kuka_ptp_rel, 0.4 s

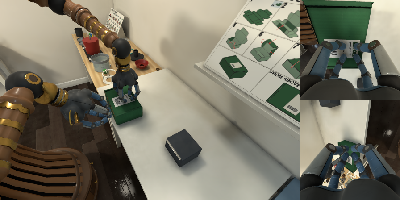R joints 79 50 -134 138 -4 -85 -63, 501 -168 178, 63 0 -77, -54 71 -45, 16, tips 0 -18 179, 18 0 179, 0 18 179, -18 0 179. L joints 21 66 -103 84 66 -75 -66, 655 -10 95, 1 0 -100, 71 71 1, 40, tips 0 30 179, 30 0 179, 0 -30 179, -29 1 179. Torso joints 511. Base. Camera 473 -594 651, 36 62 -70, 88 -47 3

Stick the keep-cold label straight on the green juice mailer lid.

R: PTP_REL {A1 0.40, A2 0.68, A3 0.63, A4 0.58, A5 1.51, A6 -0.03, A7 -0.40}
R: GRIP(16.1)
L: GRIP(50.0)
